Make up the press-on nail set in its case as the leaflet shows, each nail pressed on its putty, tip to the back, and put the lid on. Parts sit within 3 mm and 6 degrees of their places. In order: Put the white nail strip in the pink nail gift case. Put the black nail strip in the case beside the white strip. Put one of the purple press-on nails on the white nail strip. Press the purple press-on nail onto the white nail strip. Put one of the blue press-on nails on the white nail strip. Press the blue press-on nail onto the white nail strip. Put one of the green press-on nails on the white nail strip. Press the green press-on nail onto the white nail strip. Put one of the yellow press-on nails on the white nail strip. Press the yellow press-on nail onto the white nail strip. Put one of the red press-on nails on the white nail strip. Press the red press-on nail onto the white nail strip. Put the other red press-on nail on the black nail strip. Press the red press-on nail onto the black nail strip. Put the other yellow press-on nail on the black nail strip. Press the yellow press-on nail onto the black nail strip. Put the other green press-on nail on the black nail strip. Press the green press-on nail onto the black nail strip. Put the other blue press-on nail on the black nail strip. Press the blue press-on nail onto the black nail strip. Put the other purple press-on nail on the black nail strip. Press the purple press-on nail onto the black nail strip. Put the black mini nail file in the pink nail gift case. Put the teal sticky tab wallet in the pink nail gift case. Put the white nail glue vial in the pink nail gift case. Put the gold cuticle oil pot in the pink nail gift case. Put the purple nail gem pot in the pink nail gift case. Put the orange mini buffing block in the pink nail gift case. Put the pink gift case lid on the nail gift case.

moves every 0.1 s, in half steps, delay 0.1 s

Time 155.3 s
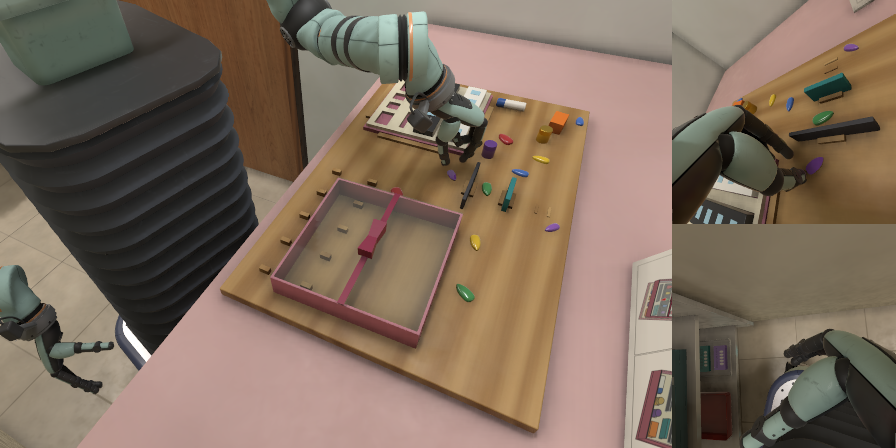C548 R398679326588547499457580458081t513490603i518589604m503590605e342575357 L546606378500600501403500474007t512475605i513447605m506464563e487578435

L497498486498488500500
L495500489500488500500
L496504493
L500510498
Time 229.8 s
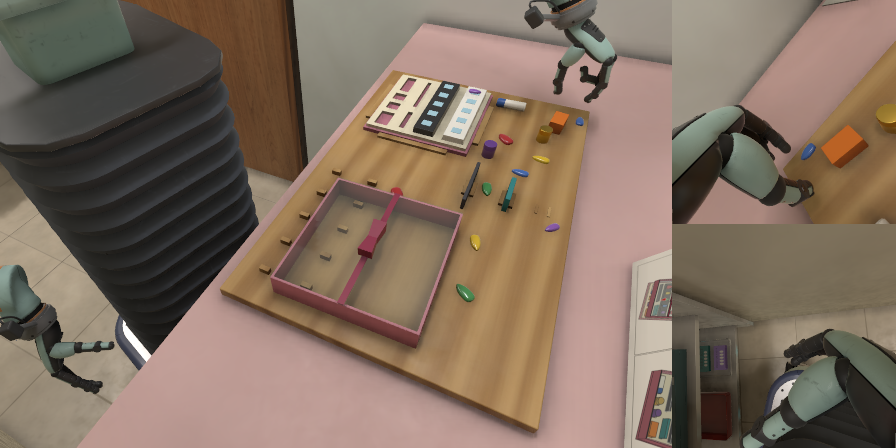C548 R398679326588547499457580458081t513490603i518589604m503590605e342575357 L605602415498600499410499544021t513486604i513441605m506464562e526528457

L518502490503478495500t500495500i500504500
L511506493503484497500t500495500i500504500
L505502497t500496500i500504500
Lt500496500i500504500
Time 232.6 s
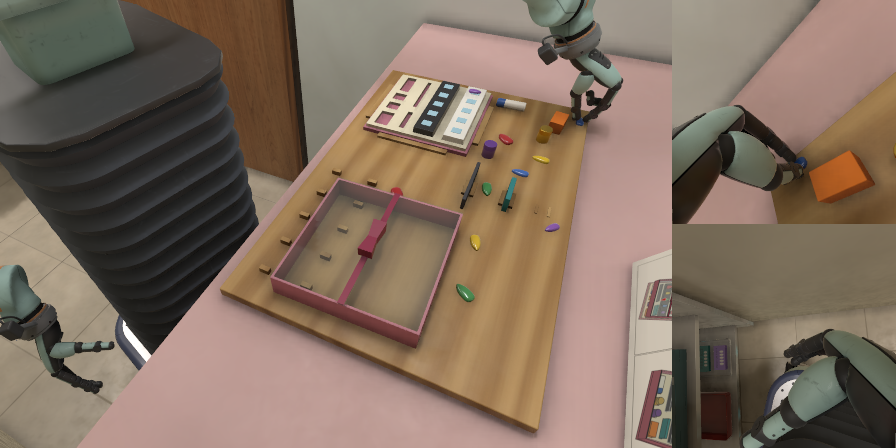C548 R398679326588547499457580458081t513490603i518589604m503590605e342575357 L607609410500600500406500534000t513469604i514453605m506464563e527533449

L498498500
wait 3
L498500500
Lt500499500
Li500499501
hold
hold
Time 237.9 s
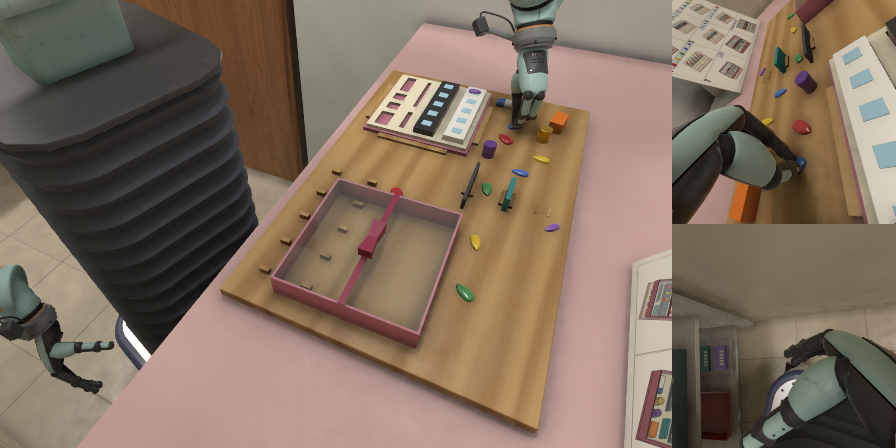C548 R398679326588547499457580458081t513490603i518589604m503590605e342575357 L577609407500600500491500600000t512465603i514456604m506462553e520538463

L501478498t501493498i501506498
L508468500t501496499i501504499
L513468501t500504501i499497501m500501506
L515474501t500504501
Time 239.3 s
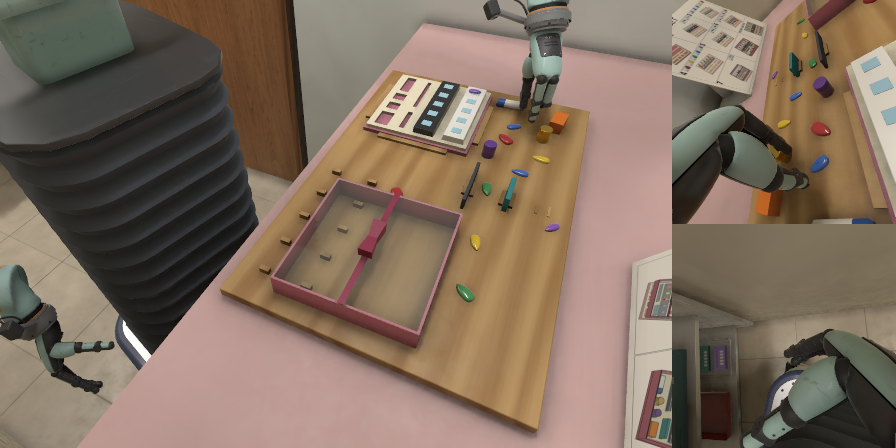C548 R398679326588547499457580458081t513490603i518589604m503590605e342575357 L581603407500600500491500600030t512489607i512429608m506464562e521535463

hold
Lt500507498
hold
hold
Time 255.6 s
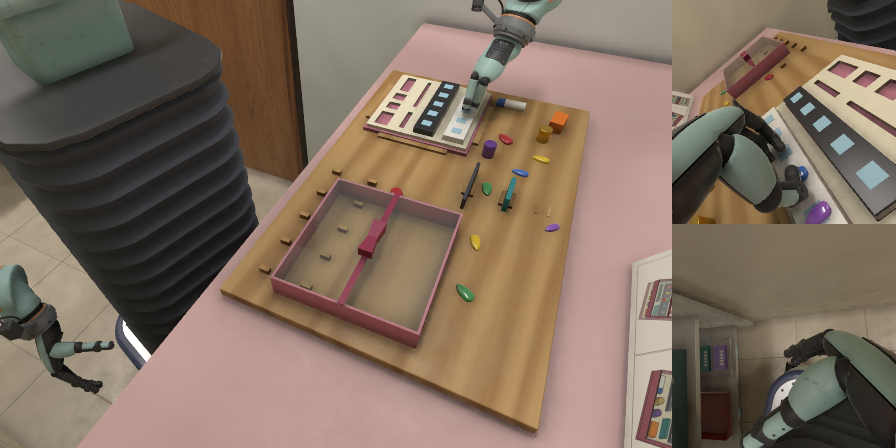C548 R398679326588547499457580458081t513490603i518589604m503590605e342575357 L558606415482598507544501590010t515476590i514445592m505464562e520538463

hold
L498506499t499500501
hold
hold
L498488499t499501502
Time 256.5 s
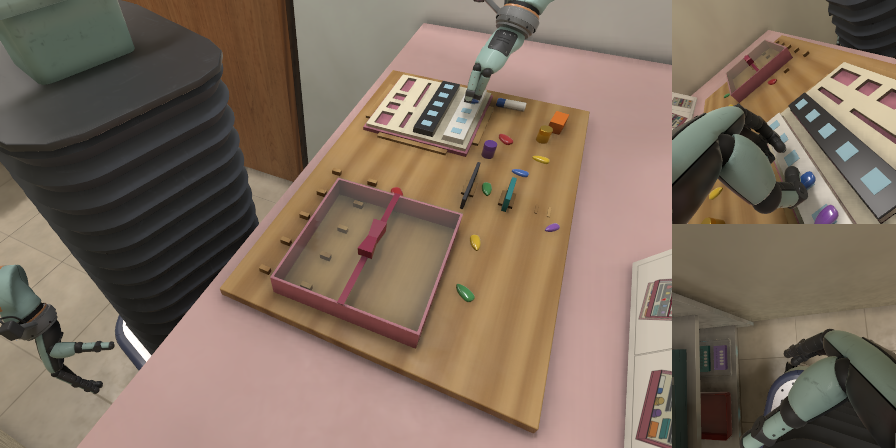C548 R398679326588547499457580458081t513490603i518589604m503590605e342575357 L558601415482598507544501590010t514477591i514445592m505464562e520534465

L498490499t500499499
hold
hold
hold
Lt500503504i499497505
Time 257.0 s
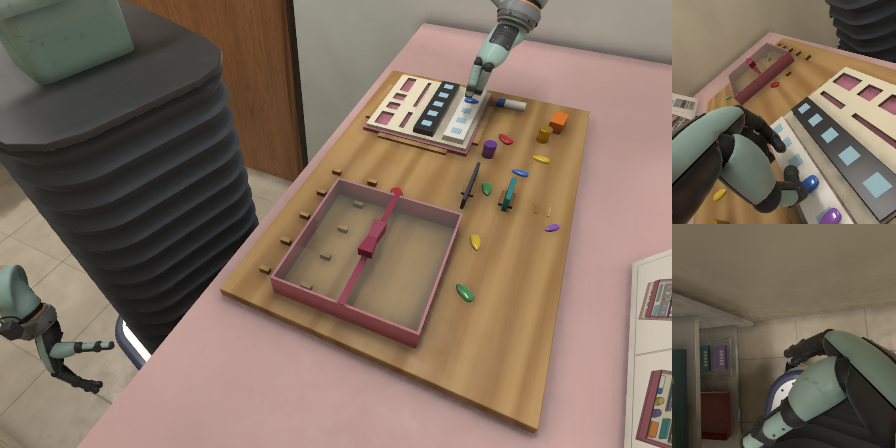C548 R398679326588547499457580458081t513490603i518589604m503590605e342575357 L558600415482598507544502590009t514476590i514445592m505464562e520534466

Lt500512511i498486512
Lt501523514i498474512
Lt501526510i500475507
Lt499523502i501481500
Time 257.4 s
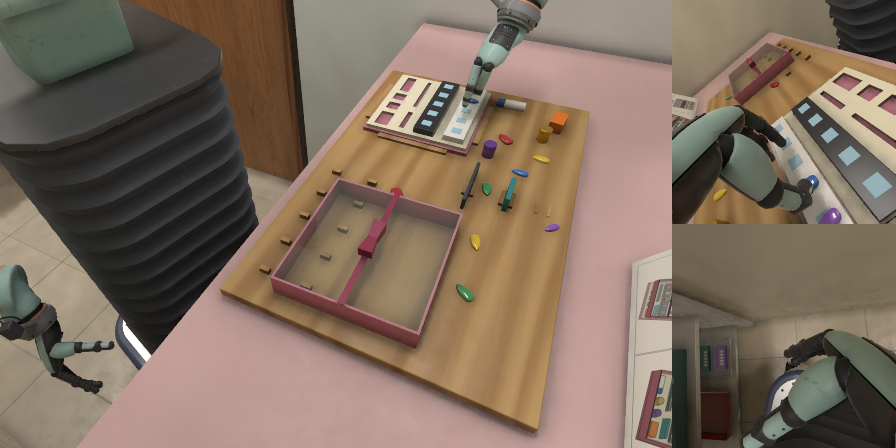C548 R398679326588547499457580458081t513490603i518589604m503590605e342575357 L558600415482598507544502590043t515497605i512419605m505464562e520534466

Lt498513498
Li500497499
hold
L497496497t499493501i500502501
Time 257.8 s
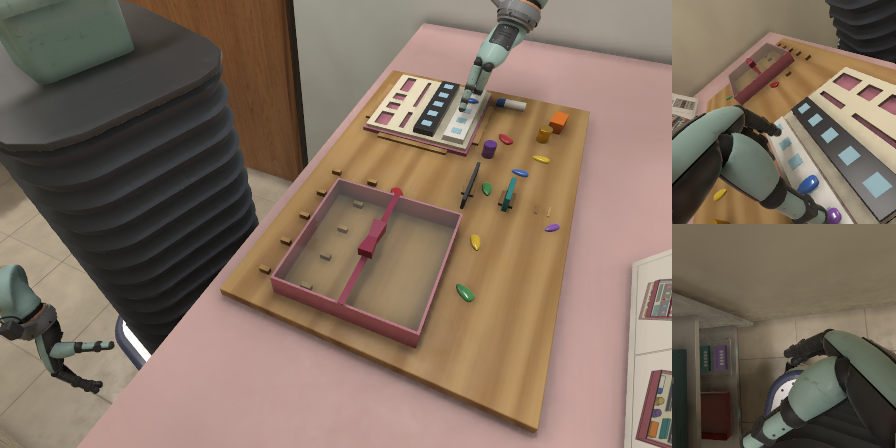C548 R398679326588547499457580458081t513490603i518589604m503590605e342575357 L558600415482598507544502590060t513510603i513411604m505464562e520534466

L499496478499506496500t500490501i500504501
L500498455497512495500t500490501i500504501
L500498430496518493500t500493501i500505501
L501496414496522491500t500493500i500506500e521510442
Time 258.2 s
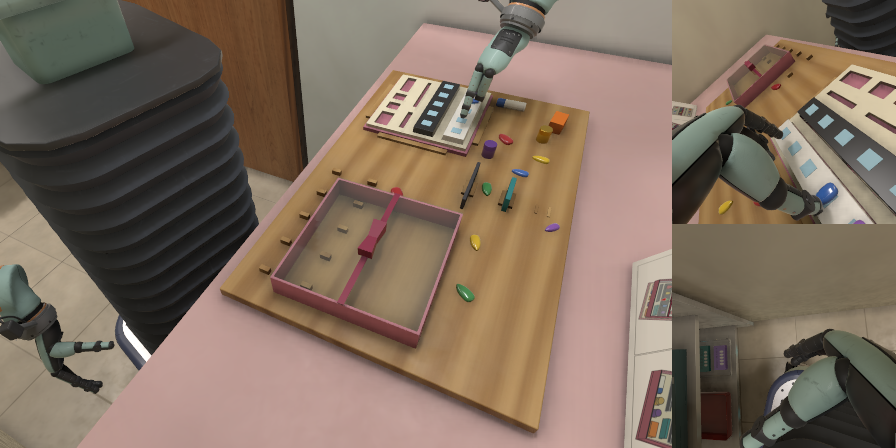C548 R398679326588547499457580458081t513490603i518589604m503590605e342575357 L558601406486599506551502586047t513499604i513416605m505464562e522536460

L500498403496524491500t500494500i500506500
L499498400494524491500t500495500i500505500
L498498396493526489500t500495500i500505500
L499496400493526489500t500496500i500506500
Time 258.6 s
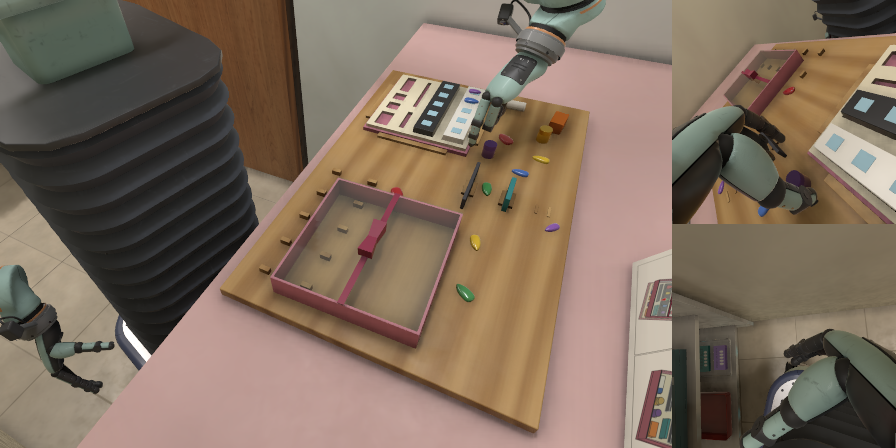C548 R398679326588547499457580458081t513490603i518589604m503590605e342575357 L559601384494600504567501574037t513493604i513423605m505464562e526539442

L500498410494524491500t500497500i500505500
L498500422494520491500t500497500i500505500
L500504445494514493500t500497500i500505500
L499506467497508497500t500497500i500505500
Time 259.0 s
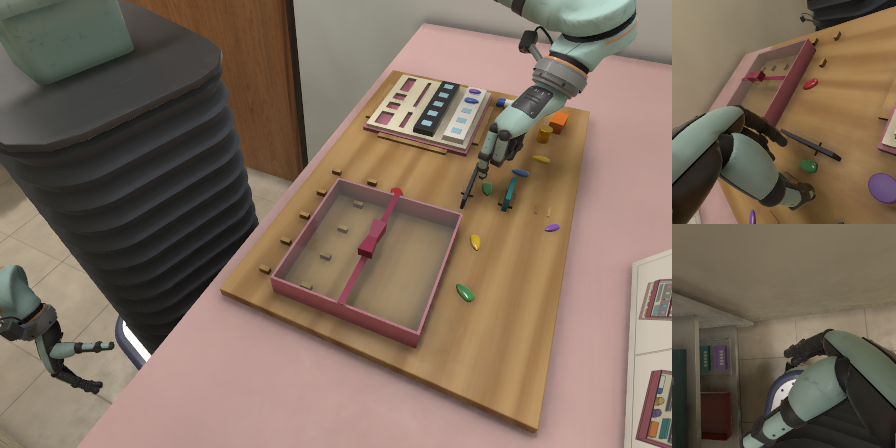C548 R398679326588547499457580458081t513490603i518589604m503590605e342575357 L559602367499600500577500563029t513489604i513430605m505464562e527540424

L499504486t500497500i500505500
L497500497500500498500t500496500i500505500
Li500505500
Lt500496500i500505500
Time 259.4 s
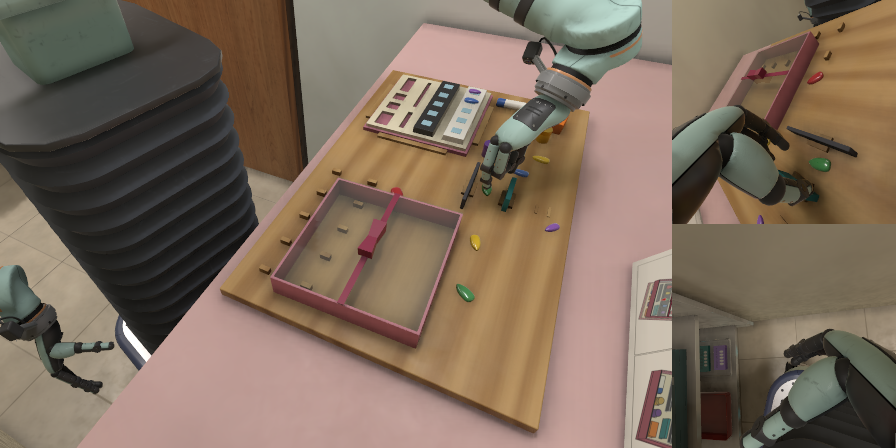C548 R398679326588547499457580458081t513490603i518589604m503590605e342575357 L559603365500600500578500562022t513485604i513437605m505464562e526540422

Lt500496500i500505500
Lt500496500i500505500
Lt500496500i500505500
Lt500496500i500505500
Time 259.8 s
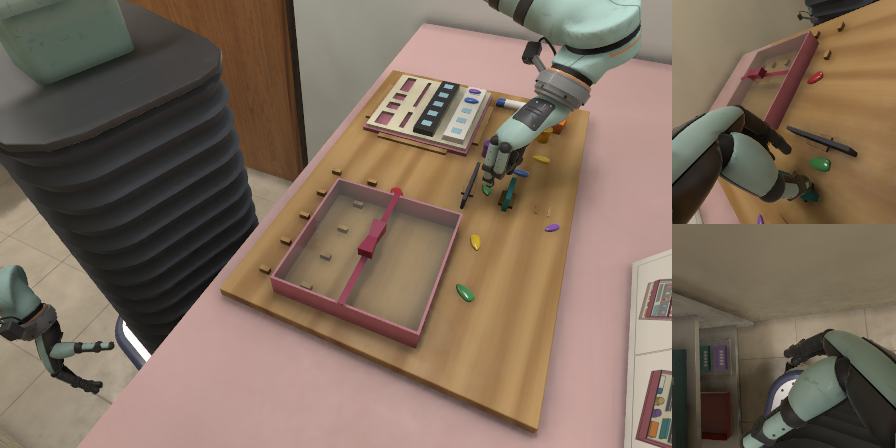C548 R398679326588547499457580458081t513490603i518589604m503590605e342575357 L559603365500600500578500562015t513481604i513442605m505464562e526540422

Lt500496500i500505500
Lt500496500i500505500
Lt500496500i500505500
Lt499496500i500505500
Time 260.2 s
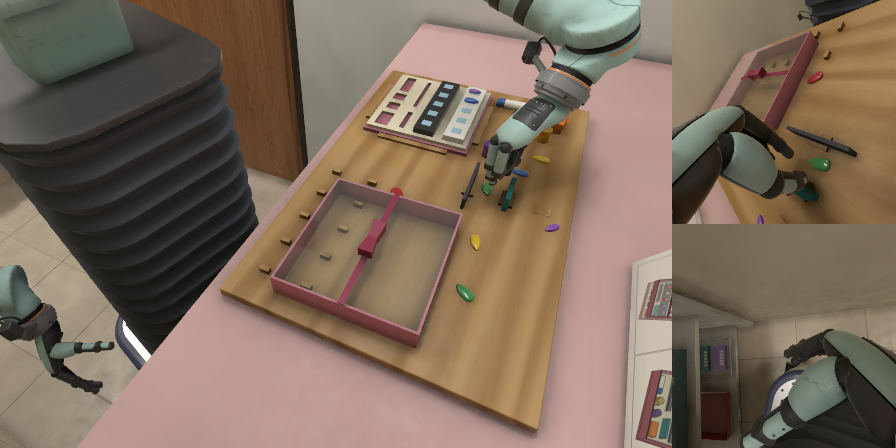C548 R398679326588547499457580458081t513490603i518589604m503590605e342575357 L559603365500600500578500562008t513476605i513448606m505464562e526540422

Lt499495500i500504500
Lt500495500i500503500
Lt500495500
Lt501497499i501504499
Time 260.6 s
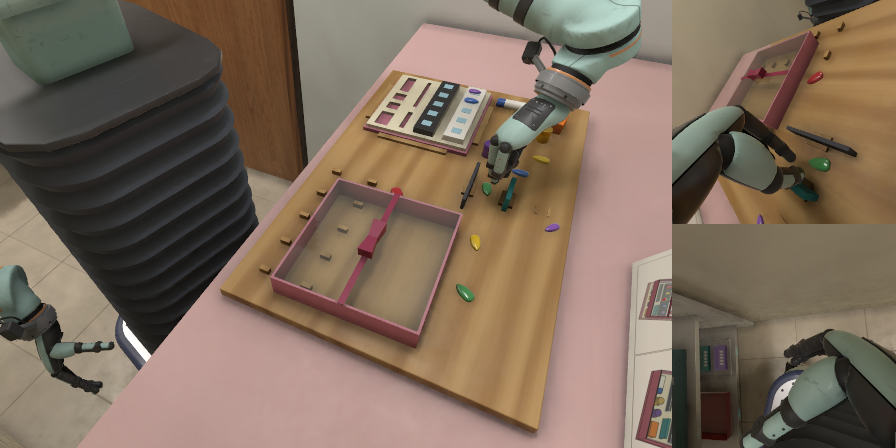C548 R398679326588547499457580458081t513490603i518589604m503590605e342575357 L559603365500600500578500562000t513471605i513452606m505464562e526540422

Lt501493498i502508497m500500498
Lt500499500i500499500m500499500
L499498502i499497501
L494504508500498500500m500500501
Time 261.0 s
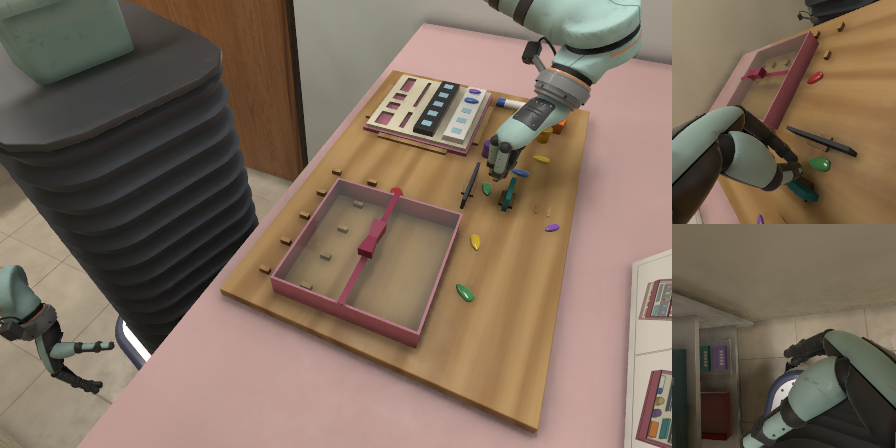C548 R398679326588547499457580458081t513490603i518589604m503590605e342575357 L559603365500600500578500562000t513468604i514454605m505463562e526540422

L490508510
L490512510500496500500
L490514510
L494516508
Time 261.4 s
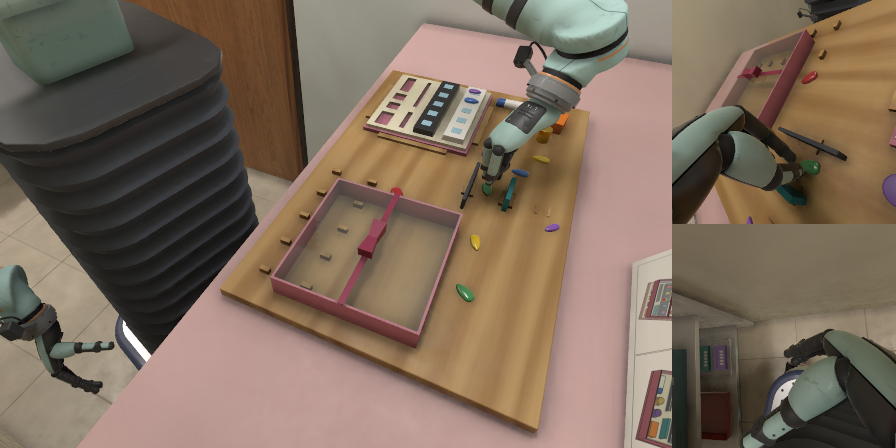C548 R398679326588547499457580458081t513490603i518589604m503590605e342575357 L558606367500600500577500564000t513469604i513453606m505463562e526542426

L497514503
L496510501
L498506500
L498502500
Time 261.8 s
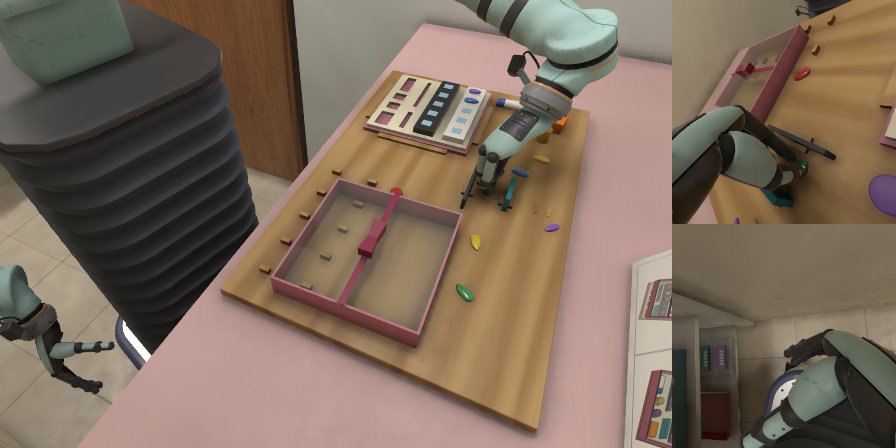C548 R398679326588547499457580458081t513490603i518589604m503590605e342575357 L557609368500600500577500564000t513469604i513452606m505463562e525544424

hold
hold
L501502504503496495500
L502502508506494492500t500499500
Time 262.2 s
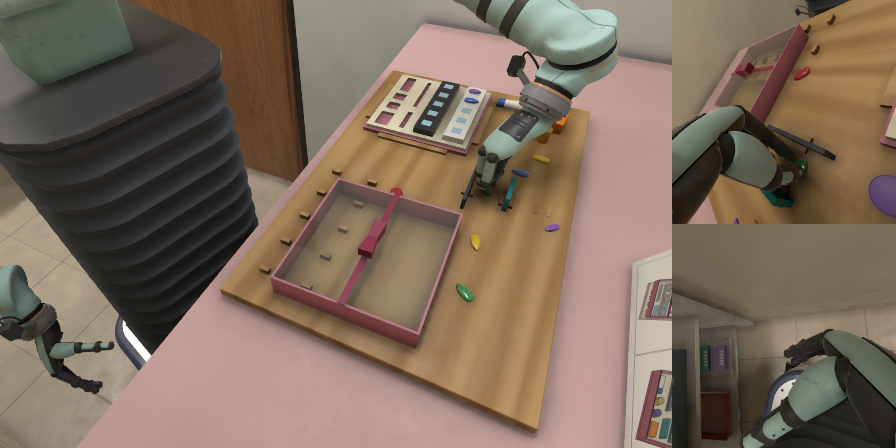C548 R398679326588547499457580458081t513490603i518589604m503590605e342575357 L557609368501600501576498565000t513469604i513452606m505463562e525544425

L505502511505494495500
L508500515501494498500
L510500518502492500500
L511500520502490500500i500502499
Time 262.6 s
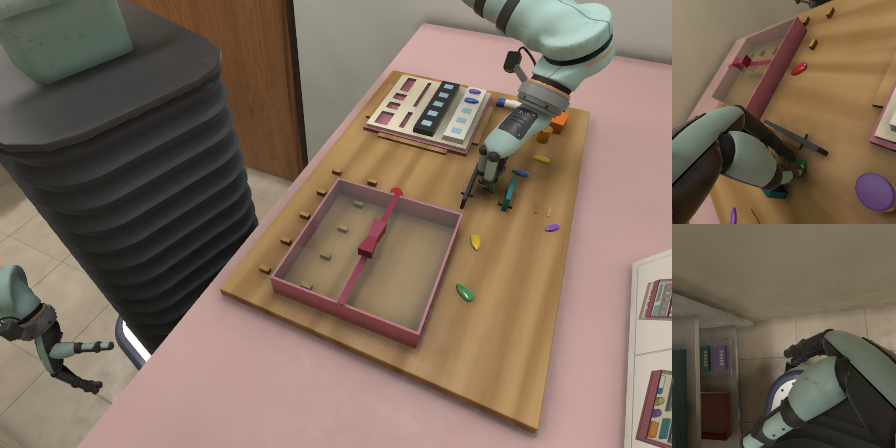C548 R398679326588547499457580458081t513490603i518589604m503590605e342575357 L559609370504600503573495569000t512468604i513451606m505463562e525543429

L511500520500490500500
L511500520500490500500
L511500522500490500500
L511500520500490500500t501500500i501503499
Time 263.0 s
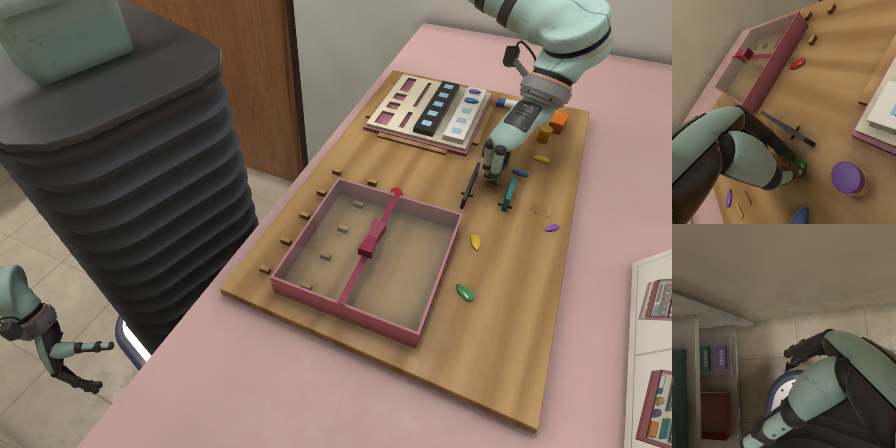C548 R398679326588547499457580458081t513490603i518589604m503590605e342575357 L562609375503600504567495574000t512469604i513451605m505463562e525543432

L511500520500490500500
L511500520500490500500
L511500520500490500500
L511500520500488500500
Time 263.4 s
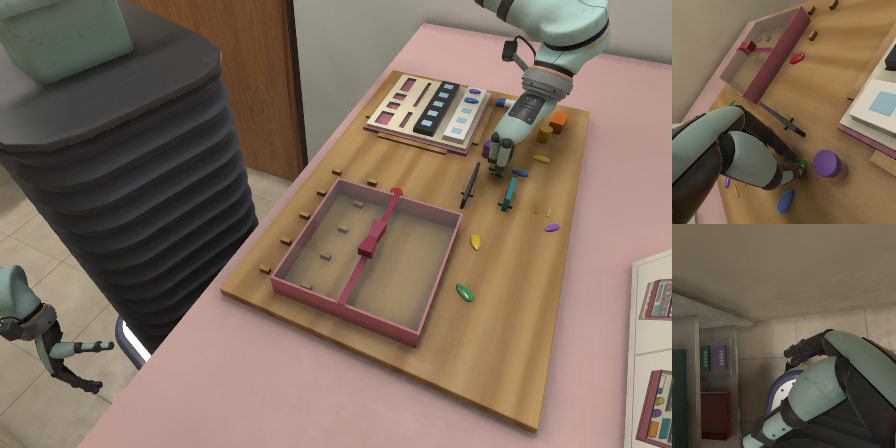C548 R398679326588547499457580458081t513490603i518589604m503590605e342575357 L564609378503600504562495579000t513469604i514452605m505463562e525543435

L511500520500488500500i500503500
L511500520500490500500
L510500518502490500500
L512502518502490500500
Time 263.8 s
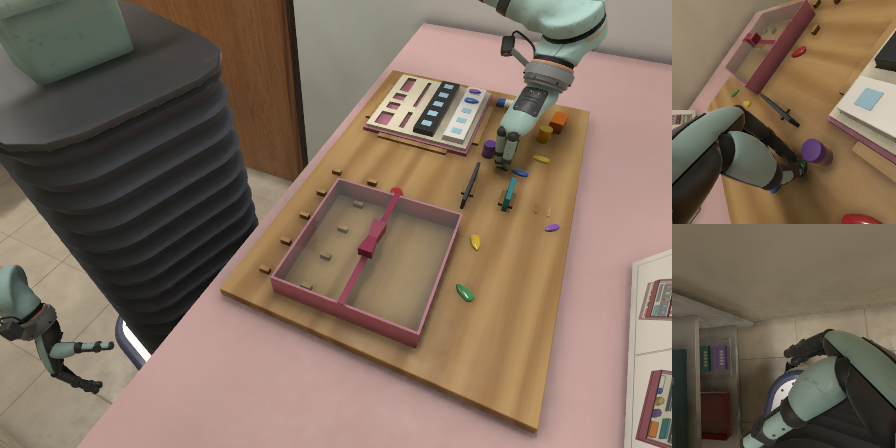C548 R398679326588547499457580458081t513490603i518589604m503590605e342575357 L566609382503600504555495583000t513469604i514453606m505463562e525543438

L514502517500490500500i500502499
L514500517500488500500t499500500
L514502517500488500500
L514502517500490500500i500502499
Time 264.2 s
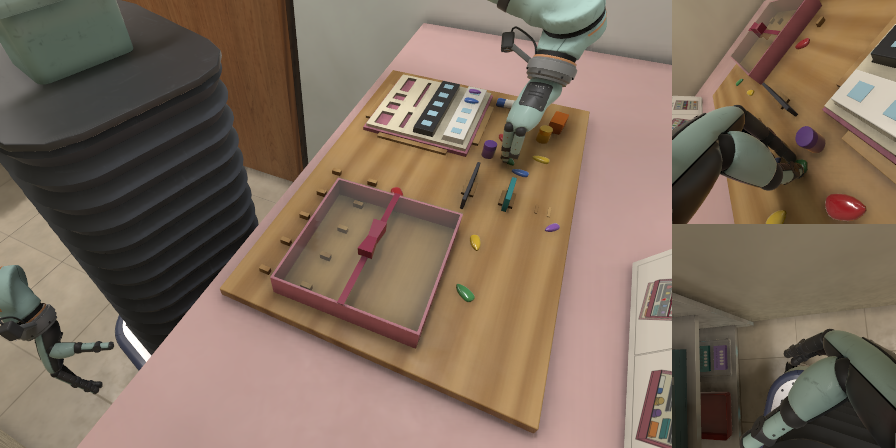C548 R398679326588547499457580458081t513490603i518589604m503590605e342575357 L570609386502600504547496588000t513469604i513453605m505463562e525543440

L514500517500490500500
L516500515502488500500
L518502514502488500500e503490503
L518502514500488498500e503494503
